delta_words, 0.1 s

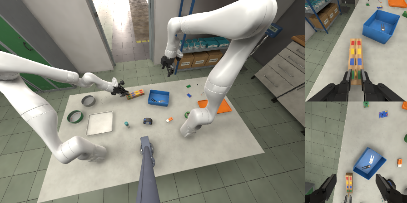R 103 547 611, -9 100 3, 39 6 -92, 85. L -233 723 540, 60 76 25, 40 0 -92, 21. Camera 811, 0 85 53, 100 0 0

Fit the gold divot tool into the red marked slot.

R right 0 L right 3 down 4 away 1 tipaway 0
